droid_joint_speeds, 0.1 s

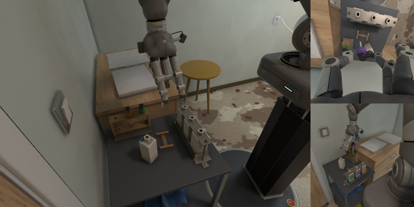R joints 43 28 48 106 -38 67 -110, 569 -22 1150, -1 6 -100, -25 97 6, 25, tips 0 -26 175, 30 100 175, 0 22 177, -30 100 175. Torso joints 892. Base. Camera 636 487 1461, -6 -78 -62, -99 13 -7

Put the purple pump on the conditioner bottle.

[0.39, -0.49, 0.35, 0.78, 0.38, -0.42, -0.37, 0.93, 0.000, 0.000, 0.000, 0.000, 0.000, 0.000, 0.000, 0.000, 0.000, 0.000, 0.000, 0.000, 0.000, 0.000, 0.000, 0.00]
